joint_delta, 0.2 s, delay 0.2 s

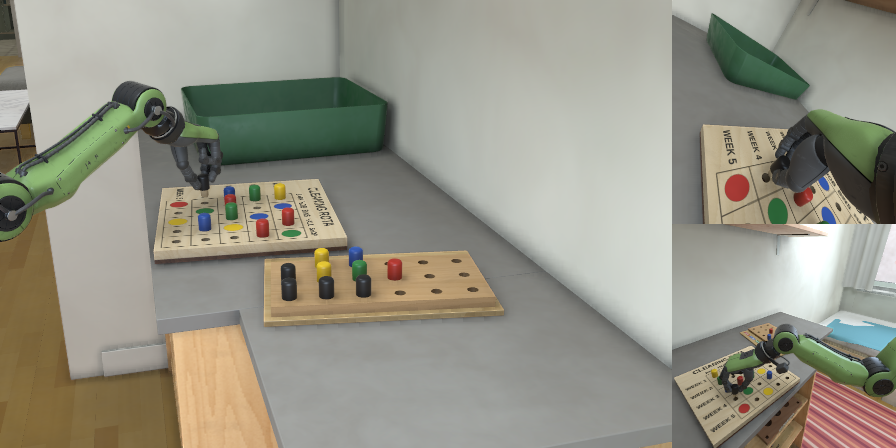R joints 27 -6 90 -67 -7, 657 -100 875, 22 2 -97, 97 12 22, 16, tips 15 31 124, 23 61 125, 6 62 124, -10 43 56. Torso joints 680. Base. Camera -211 -1211 1299, 70 63 -35, 66 -75 -1

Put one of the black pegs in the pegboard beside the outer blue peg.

R496499493511500485t501506498i499496499m500499500r500500500 B500500500
